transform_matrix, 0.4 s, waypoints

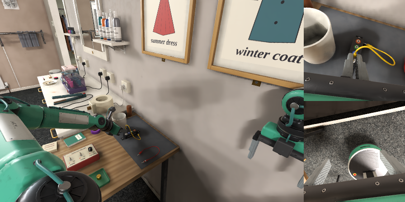R 570 98 267, 0 0 -100, 0 -100 0, 110. L 430 758 61, 75 11 -65, 14 -99 0, 7. Camera 110 76 632, 55 70 -45, 79 -62 0
right matrix: 1.000 0.000 -0.002 0.570 0.000 -1.000 -0.002 0.098 -0.002 0.002 -1.000 0.267; gripper: 0.110
left matrix: 0.649 0.139 0.748 0.430 0.087 -0.990 0.108 0.758 0.756 -0.005 -0.655 0.061; gripper: 0.007

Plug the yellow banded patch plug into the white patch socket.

right matrix: 1.000 0.000 -0.001 0.570 0.000 -1.000 -0.001 0.098 -0.001 0.001 -1.000 0.267
left matrix: 0.649 0.139 0.748 0.430 0.087 -0.990 0.109 0.758 0.756 -0.005 -0.654 0.060; gripper: 0.000
